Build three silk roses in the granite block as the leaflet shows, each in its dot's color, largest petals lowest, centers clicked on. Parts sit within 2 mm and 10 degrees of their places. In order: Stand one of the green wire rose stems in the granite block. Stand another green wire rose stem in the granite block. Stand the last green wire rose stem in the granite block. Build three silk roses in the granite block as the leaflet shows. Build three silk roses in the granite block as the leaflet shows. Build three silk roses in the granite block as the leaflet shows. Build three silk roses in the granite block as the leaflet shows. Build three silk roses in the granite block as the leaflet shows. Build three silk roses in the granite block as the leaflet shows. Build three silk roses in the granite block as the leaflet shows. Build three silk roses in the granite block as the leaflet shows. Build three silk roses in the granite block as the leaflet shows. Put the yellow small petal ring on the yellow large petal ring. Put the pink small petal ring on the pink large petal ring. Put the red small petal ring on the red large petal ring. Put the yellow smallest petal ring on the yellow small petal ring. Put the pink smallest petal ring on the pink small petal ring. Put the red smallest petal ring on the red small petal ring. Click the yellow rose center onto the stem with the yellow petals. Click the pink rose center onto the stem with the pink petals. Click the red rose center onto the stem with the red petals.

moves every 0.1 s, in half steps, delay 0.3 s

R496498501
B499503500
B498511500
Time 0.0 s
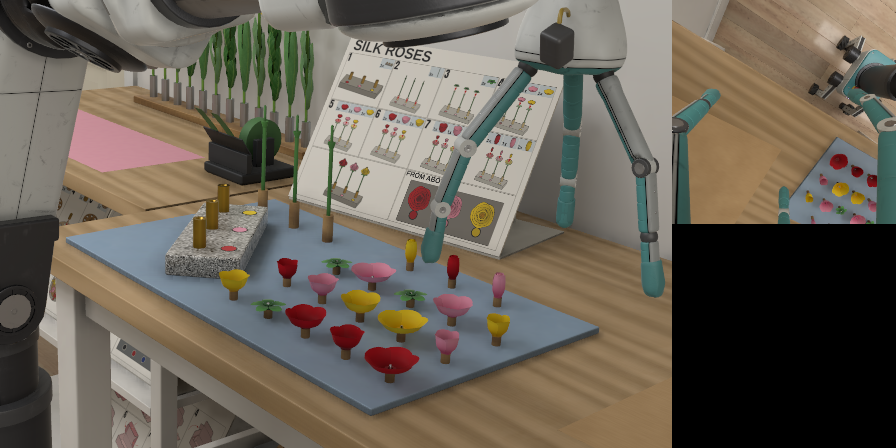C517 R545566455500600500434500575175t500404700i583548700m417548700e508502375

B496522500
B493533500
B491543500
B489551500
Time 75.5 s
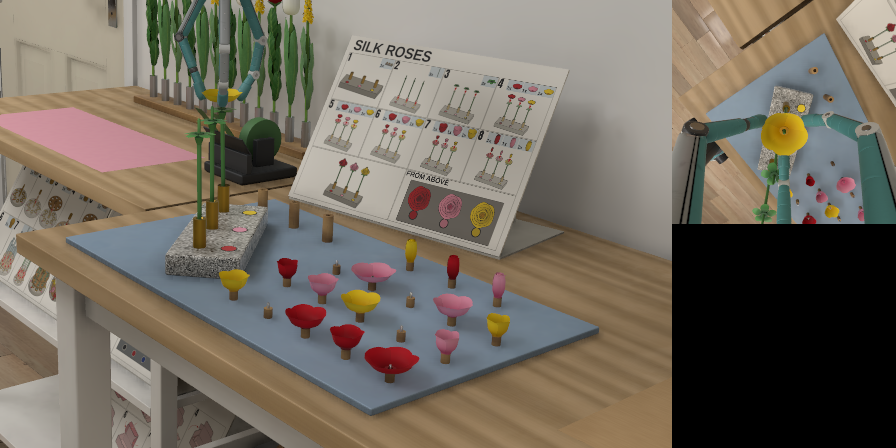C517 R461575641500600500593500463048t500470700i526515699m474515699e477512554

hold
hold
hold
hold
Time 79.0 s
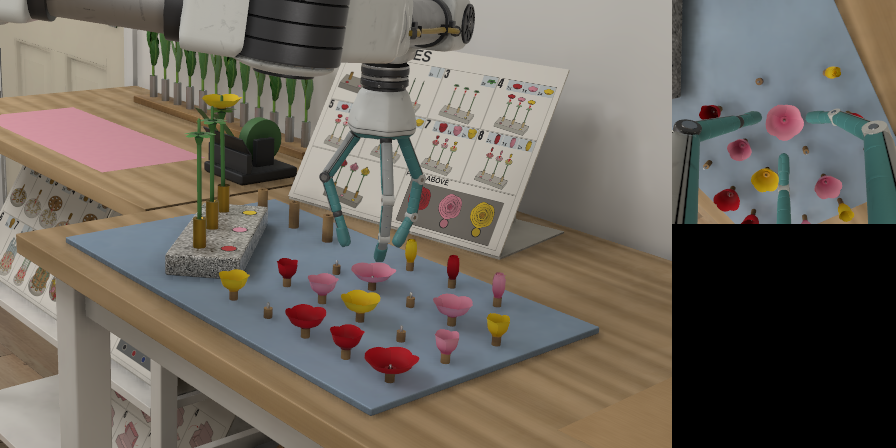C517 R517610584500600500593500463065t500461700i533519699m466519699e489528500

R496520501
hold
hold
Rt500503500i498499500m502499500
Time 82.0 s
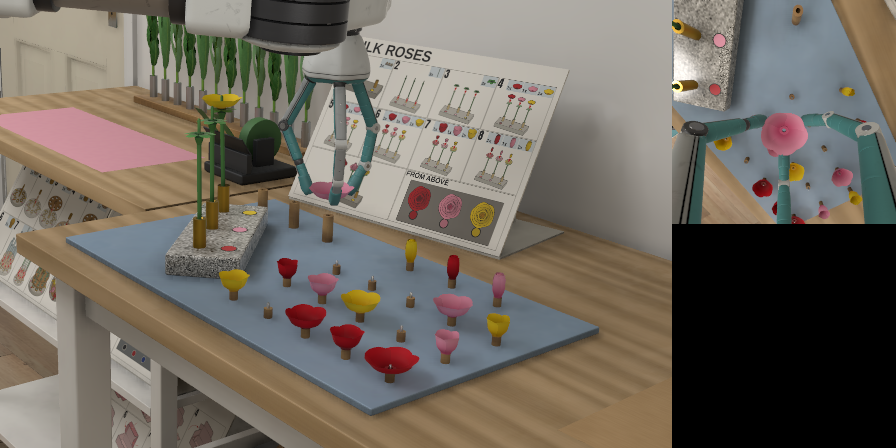C517 R500592591500600500593500463049t500469699i527515699m473515699e490522503

R391424548
R393436552
R397448553
R416466547
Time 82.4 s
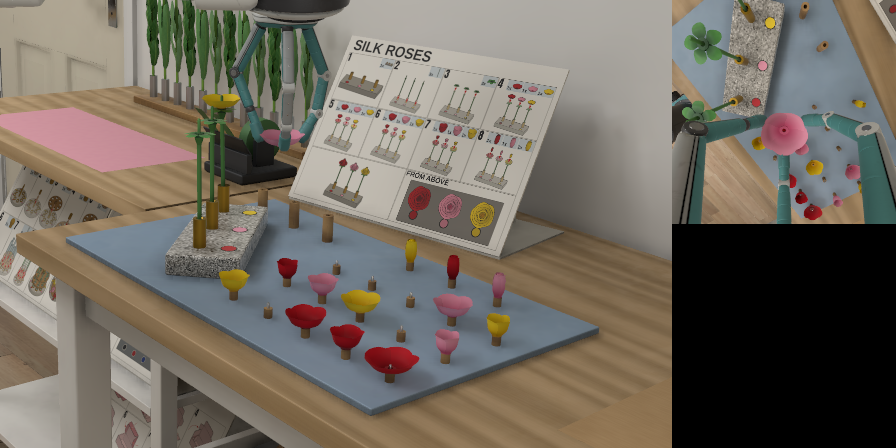C517 R483577598500600500593500463049t500469699i527515699m473515699e490515511

R437482538
R463492524
hold
hold
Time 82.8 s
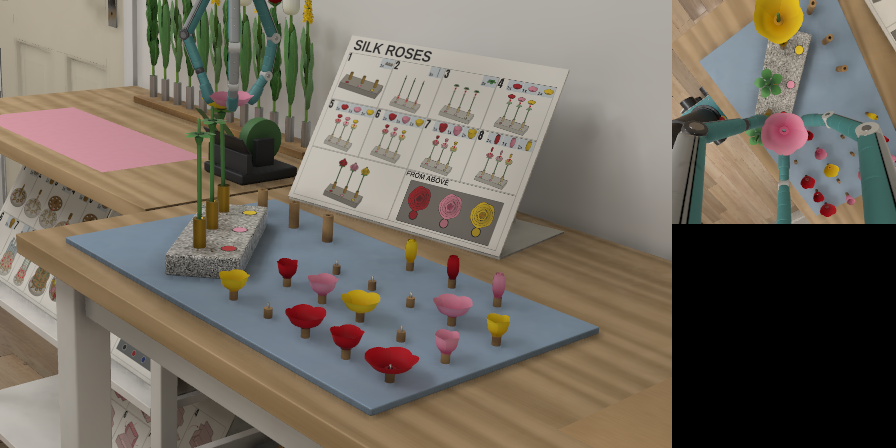C517 R466568607500600500593500463049t500469699i527515699m473515699e488511523

hold
R495498512
R493498523
R490498535
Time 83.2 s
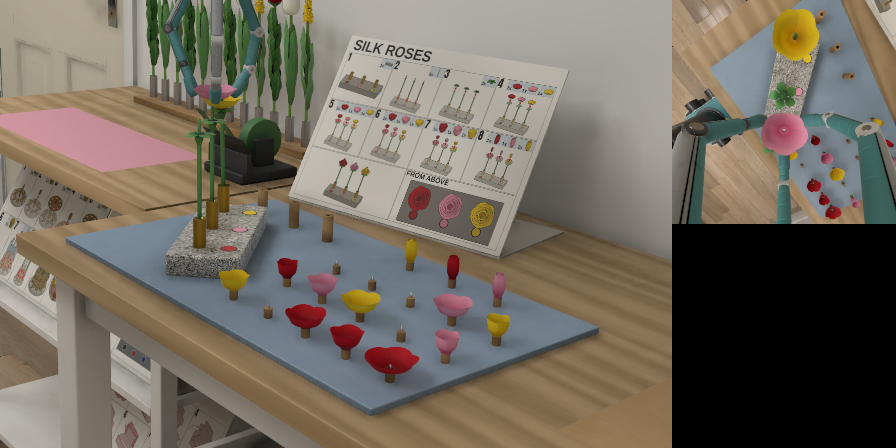C517 R462567610500600500593500462049t500469699i527515699m473515699e487511527

R489498539
R490500541
R489504539
R492510528
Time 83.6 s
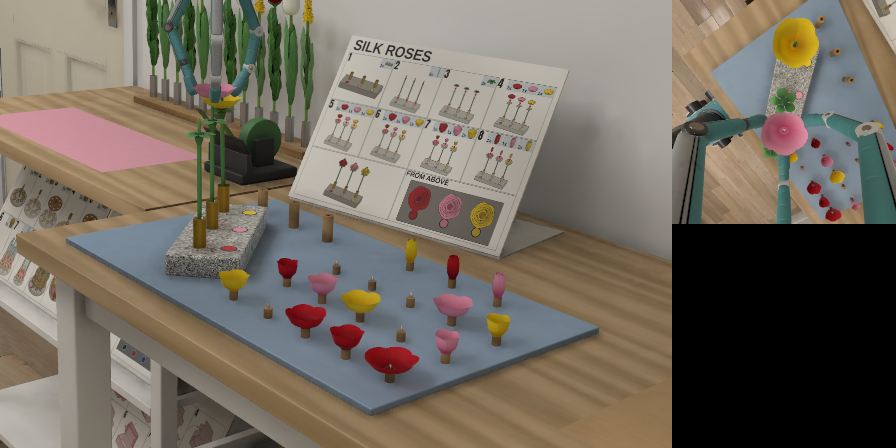C517 R461567613500600500593500463049t500469699i527515699m473515699e486510530

R494514514
R497516503
R496516501
R496516501
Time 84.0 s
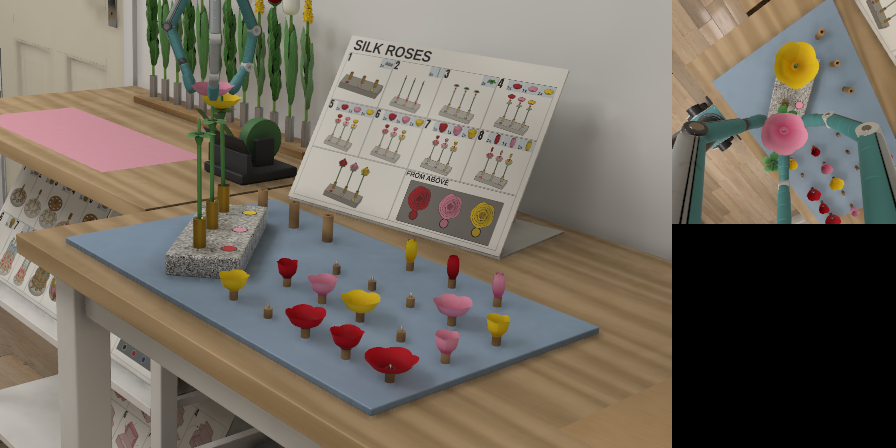C517 R460568620500600499593500463049t500469699i527515699m473515699e484511536

R496516501
hold
R497504499
hold
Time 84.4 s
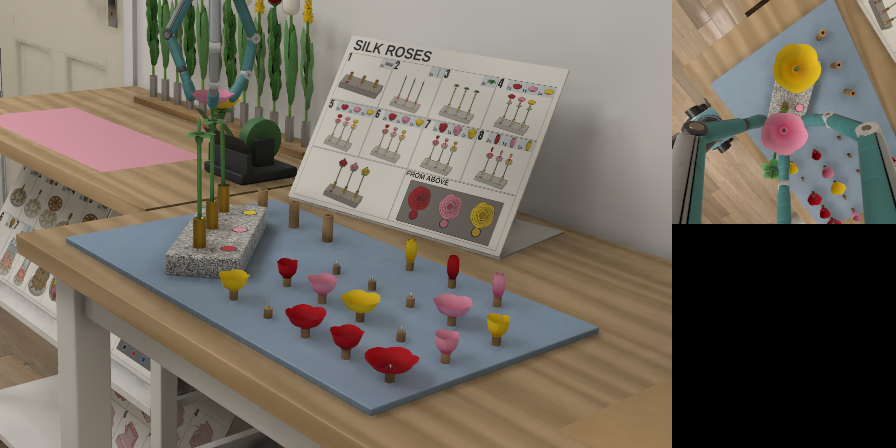C517 R460571620500600500593500463049t500469699i527515699m473515699e485512536

hold
R497506499
R497512499
R496516499
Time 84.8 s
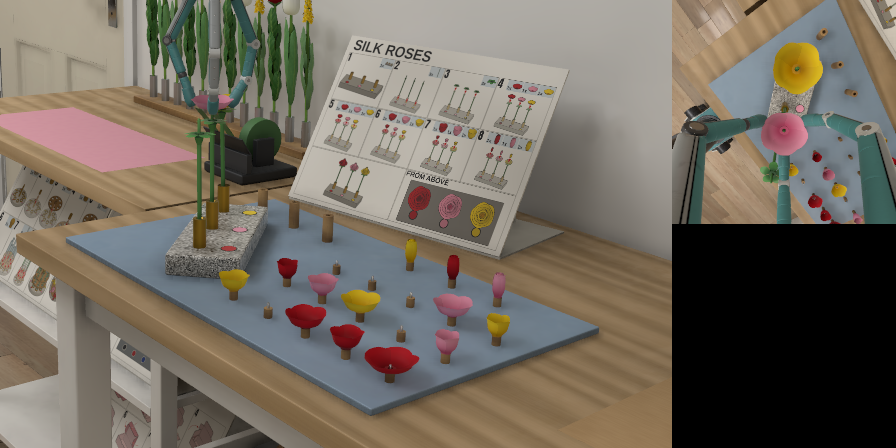C517 R460573620500600500593500463049t500469699i527515699m473515699e485513536

R496516501t500497500i503502500m497501500
Rt500491500i508504500m492504500
Ri507504500
hold
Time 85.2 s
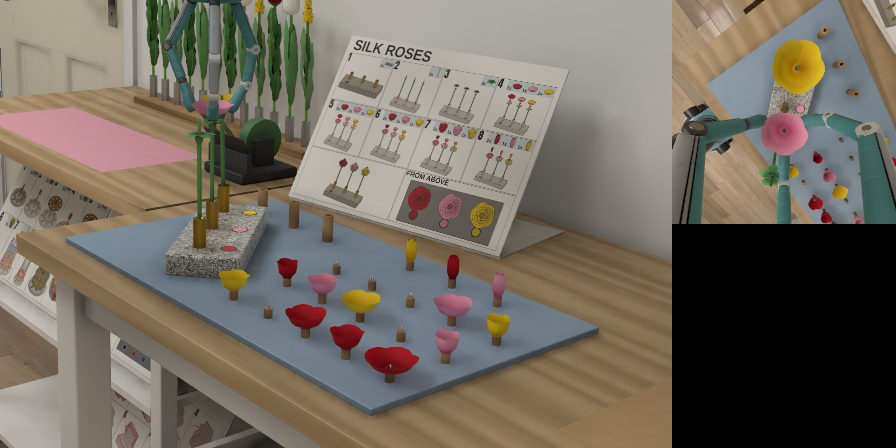C517 R460575620500600500593500463049t500469699i527515699m473515699e485514536

hold
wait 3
R497482499
R499464496
R508442479
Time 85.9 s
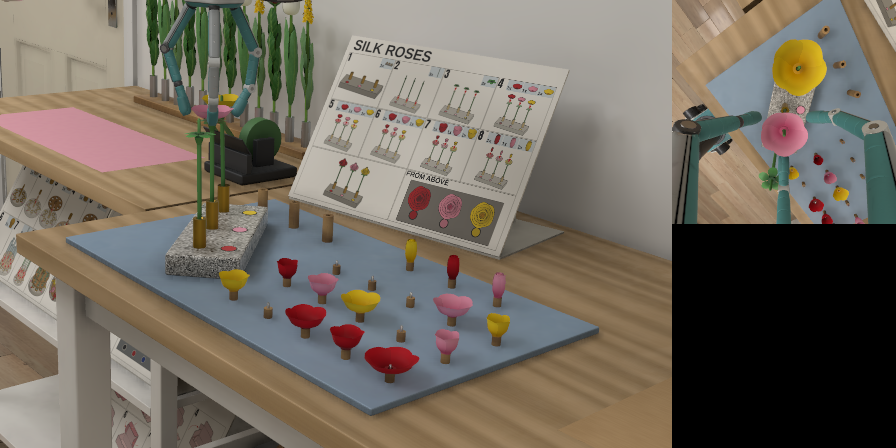C517 R460576620500600500593500463066t500461699i534519699m466519699e485515536

R520434456
R538442427e518472423
R548460406
R557482392
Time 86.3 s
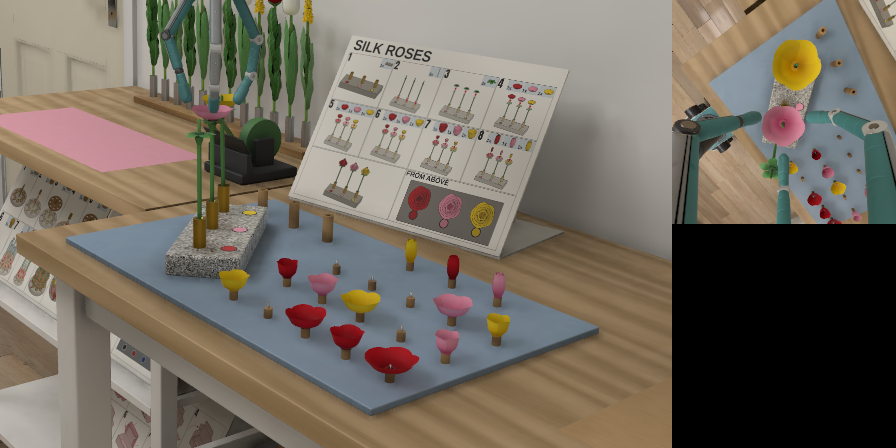C517 R461570619500600500593500462066t500461699i534519699m466519699e485512535

R559498387
R560512389500502500500
R558522390
R559530392
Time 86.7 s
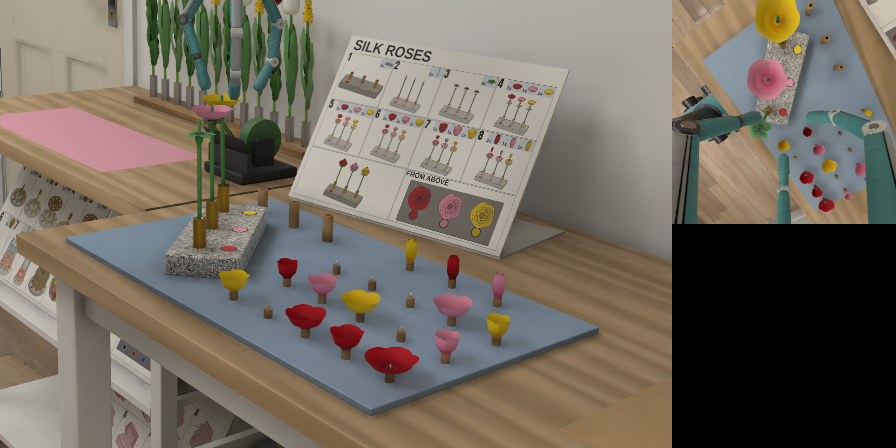C517 R470564603500600500593500463066t500461699i534519699m466519699e488509520

R559534392497502499500
R557538394
R555542395498502501500
R555546395498502501500
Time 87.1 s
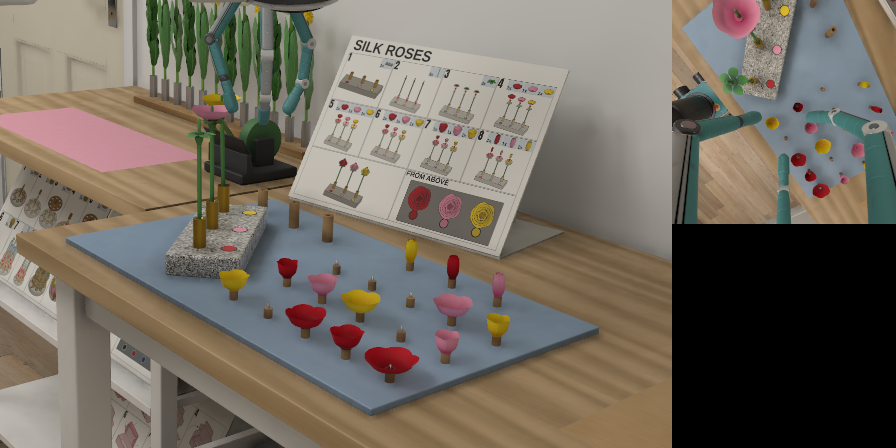C517 R481568584500600501592501462066t500461699i534519699m466519699e489512499

R556548397500504500500
R556550397e464514396
R554552397e462510405
R555554399499502498500e458508412
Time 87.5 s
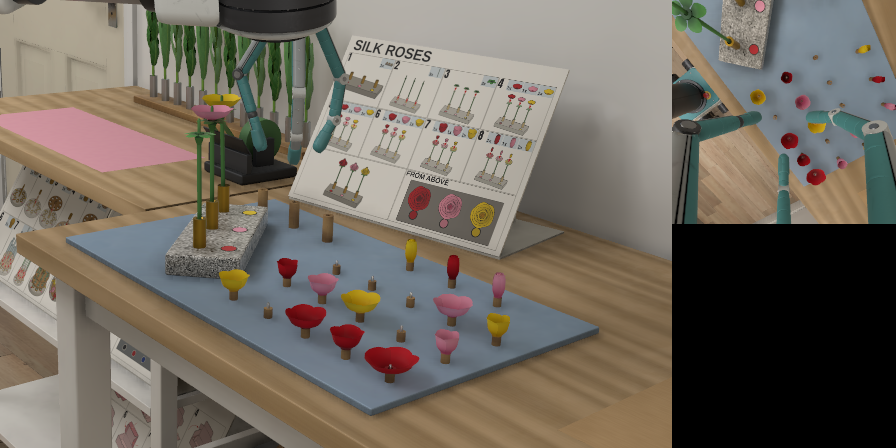C517 R490575568500600500592500461066t500461699i534519699m466519699e486517480

R555556401
R555558401
R553562400498502501500
R553564402
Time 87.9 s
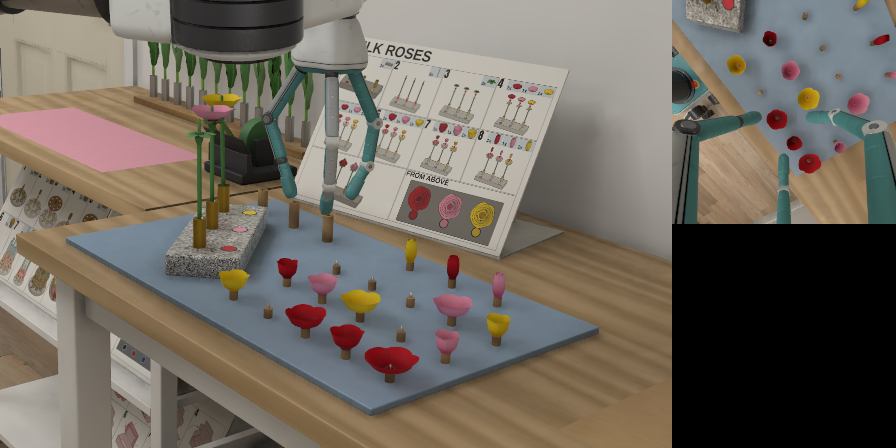C517 R501586548500600500591500459066t500461699i534519699m466519699e480519464

R552564404499502498500
R549562407499502498500
R543560416
R534550435
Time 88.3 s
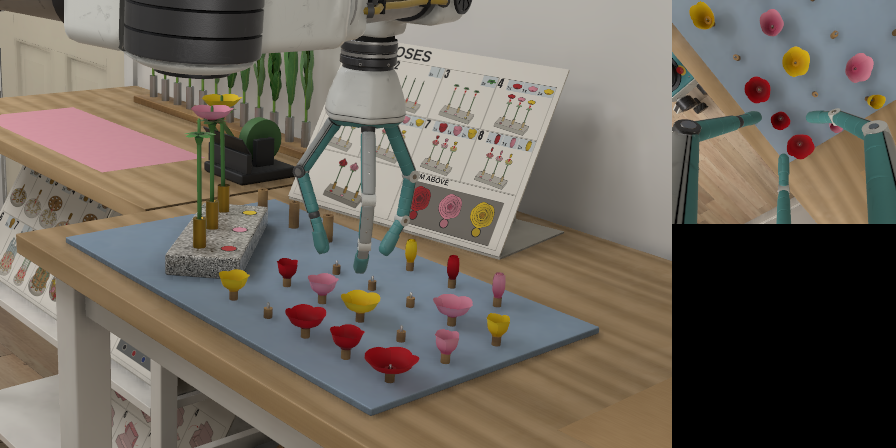C517 R511597531499600500591501458066t500461699i534519699m466519699e473520452

R524538455
R513520475
hold
hold
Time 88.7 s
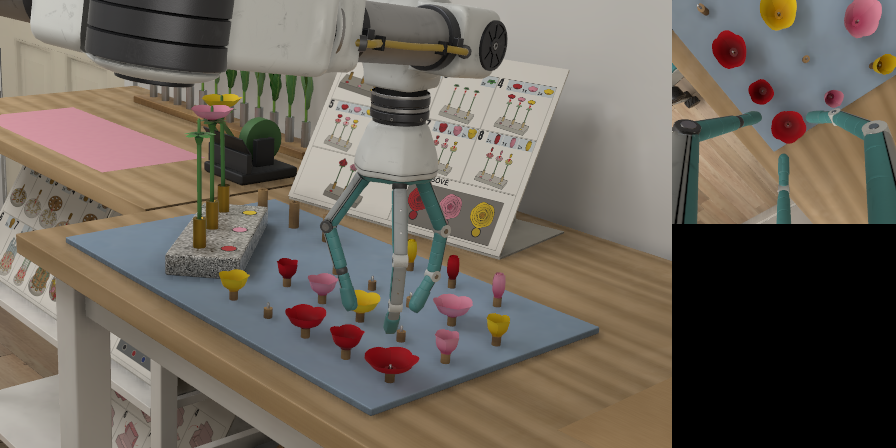C517 R518607518499600500591500458066t500461699i534519699m466519699e468521446

hold
hold
R496510501
R496522501
R496538501
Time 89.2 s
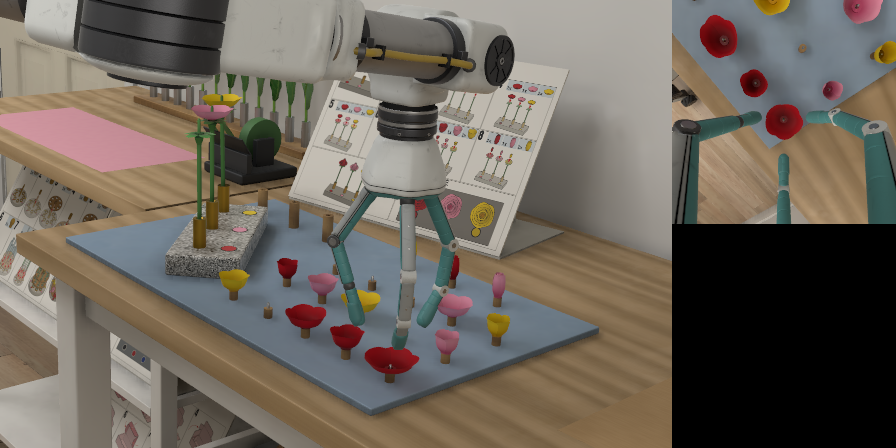C517 R520609515500600500591500458066t500461699i534519699m466519699e468521445

R496546501
R496544501
R496536501
R498520501
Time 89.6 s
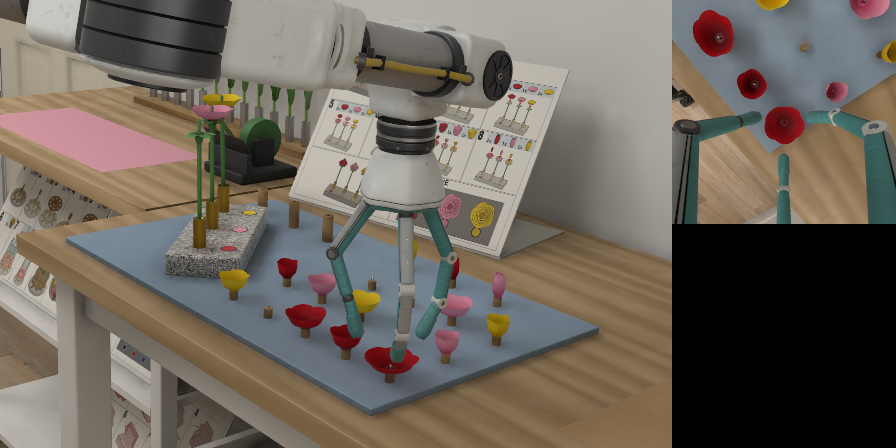C517 R520613515500600500591500458066t500461699i534519699m466519699e468521445

hold
hold
R496498499t500503500i498499500m502499500
Rt500505500i496498500m504498500
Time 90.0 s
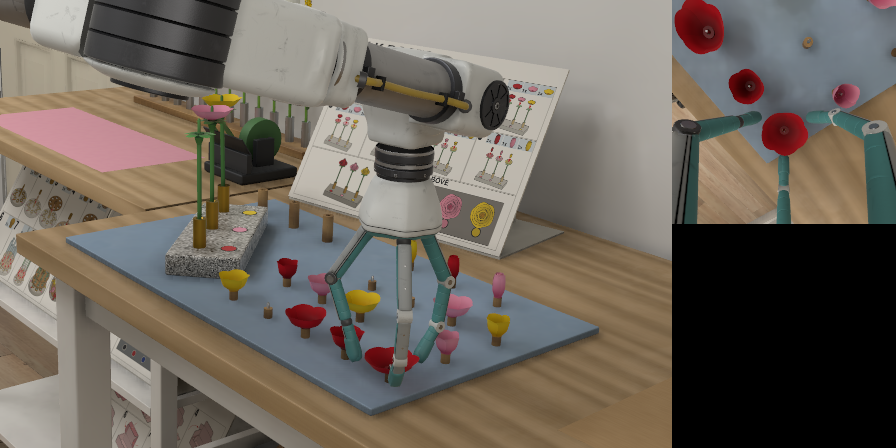C517 R520620516500600500591500458066t500461699i534519699m466519699e469523446

Rt500505500m504498500
Rt500505500i496498500m504498500
Rt500505500i496498500m504498500
Rt500501500i499499500m502499500
Rt500501500i498499500m502499500
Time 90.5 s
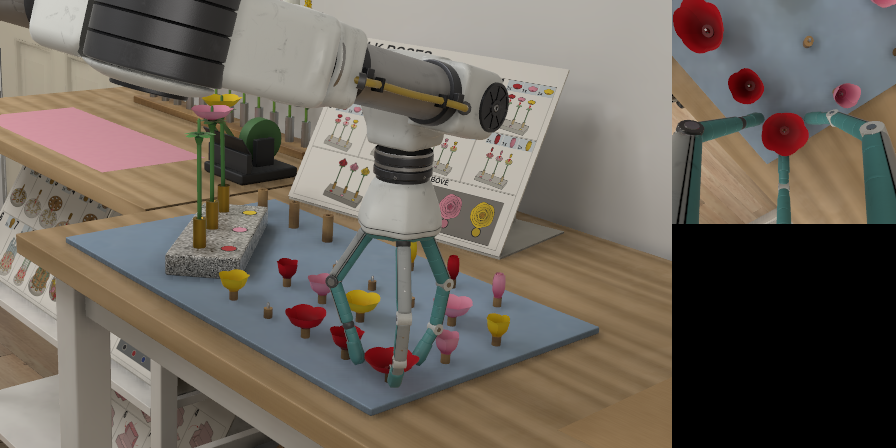C517 R519620515500600500591500458058t500465699i531518699m469518699e469523446

hold
Rt500502500
Ri499499500m501499500
hold
Rm501500500
Rt500499500
hold
